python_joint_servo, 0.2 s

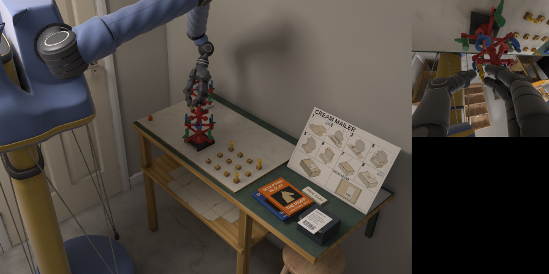R joints 105 -2 -138 85 -74 46 -124, 661 -49 219, -49 -36 -79, 33 -92 21, 15, tips 0 -20 177, 15 18 178, -15 17 178. Torso joints 887. Base. Camera -224 -1682 1300, 42 71 -57, 86 -51 -1
arm.servo_j([1.840, -0.041, -2.414, 1.489, -1.283, 0.798, -2.163])
arm.gripper.move(0.015)
arm.move_thumb(0.000, -0.020, 0.177)
arm.move_index(0.015, 0.018, 0.178)
arm.move_middle(-0.015, 0.017, 0.178)
torso.move(0.887)
base.move(0.000, 0.000, 0.000)

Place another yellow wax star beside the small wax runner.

arm.gripper.move(0.018)
arm.move_thumb(0.000, -0.021, 0.177)
arm.move_index(0.015, 0.020, 0.178)
arm.move_middle(-0.015, 0.020, 0.178)
